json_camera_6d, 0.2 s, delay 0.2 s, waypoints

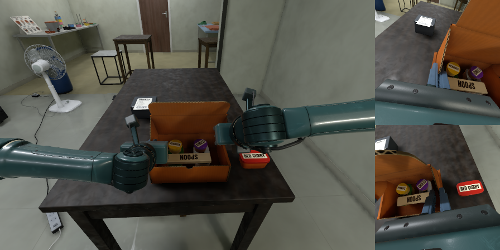R 118 36 482, -4 16 99, 100 -5 5, 12. L -108 56 513, -2 -13 99, 100 0 2, 2. Base. Head -3 36. Camera 469, 0 -81 -58
{"right": {"position": [0.118, 0.036, 0.482], "rotation": [-0.061, -0.986, 0.156, 0.997, -0.055, 0.048], "gripper": 0.012}, "left": {"position": [-0.108, 0.056, 0.513], "rotation": [0.000, -0.991, -0.131, 1.000, -0.002, 0.021], "gripper": 0.002}, "base": [0.000, 0.000, 0.000], "head": [-0.055, 0.622]}

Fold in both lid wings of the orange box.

{"right": {"position": [0.156, 0.017, 0.457], "rotation": [-0.206, -0.966, 0.154, 0.963, -0.172, 0.209], "gripper": 0.065}, "left": {"position": [-0.109, 0.056, 0.512], "rotation": [0.003, -0.990, -0.142, 1.000, 0.000, 0.025], "gripper": 0.000}, "base": [0.001, 0.000, 0.000], "head": [-0.055, 0.625]}
